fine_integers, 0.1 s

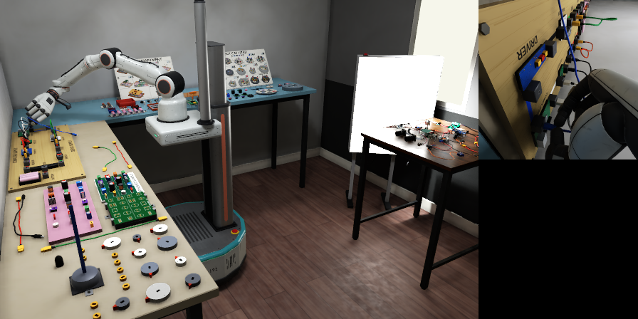R 744 -386 905, 83 2 -56, -1 100 3, 0, tips 25 53 155, 27 78 157, 9 62 95, -14 59 84, -30 57 76. Base. Camera 618 1889 1516, -41 -83 -39, -89 45 -2
74390,-38631,90479,82,21669,328,0,2487,5335,15493,2726,7775,15679,916,6232,9490,-1390,5876,8412,-3013,5736,7612,0,0,0

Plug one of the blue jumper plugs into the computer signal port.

74461,-38610,90135,84,21672,330,28,2676,7134,14542,2956,6119,14726,917,6224,9101,-1389,5922,8141,-3017,5830,7314,13,13,0
